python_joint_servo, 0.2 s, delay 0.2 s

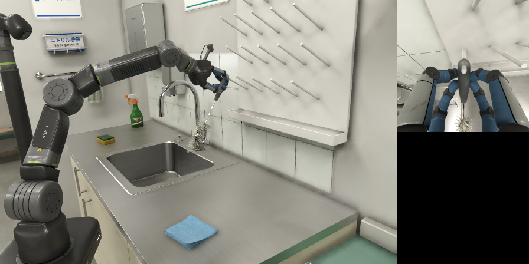R joints 102 -31 101 68 -124 -48 -66, 620 343 361, 74 42 -52, -5 -73 -68, 22, tips 0 -20 145, 19 7 144, 8 18 144, -16 -5 143. Camera 486 -838 518, 3 96 -28, 100 -5 -6
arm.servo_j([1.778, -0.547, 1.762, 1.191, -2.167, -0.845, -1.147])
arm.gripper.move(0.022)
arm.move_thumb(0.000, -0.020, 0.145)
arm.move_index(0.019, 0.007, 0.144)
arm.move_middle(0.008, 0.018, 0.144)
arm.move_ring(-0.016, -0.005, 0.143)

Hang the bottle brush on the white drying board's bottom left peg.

arm.servo_j([1.778, -0.569, 1.743, 1.176, -2.133, -0.858, -0.838])
arm.gripper.move(0.007)
arm.move_thumb(0.000, 0.001, 0.134)
arm.move_index(-0.008, -0.006, 0.127)
arm.move_middle(-0.005, -0.007, 0.128)
arm.move_ring(0.007, 0.005, 0.128)
